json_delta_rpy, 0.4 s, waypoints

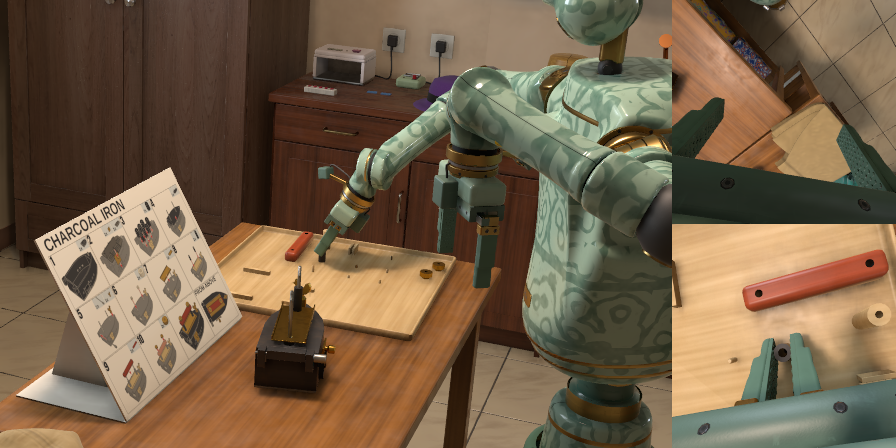R 496 -447 817, 46 -13 -88, -27 -96 0, 14. L 315 363 1117, -1 -1 -100, -30 96 -1, 110. Base. Camera 499 1714 1635, -1 -94 -33, -100 -1 6

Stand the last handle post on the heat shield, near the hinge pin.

{"right": {"position": {"x": -10.3, "y": 48.2, "z": 61.5}, "rotation": {"roll": 0.0, "pitch": -0.3, "yaw": 0.0}, "grip": 0.07}, "left": {"position": {"x": -0.1, "y": 0.1, "z": 0.1}, "rotation": {"roll": 0.1, "pitch": 0.0, "yaw": -0.4}}, "base": {"forward": 0.2, "left": 0.2, "turn_left": 0.0}}
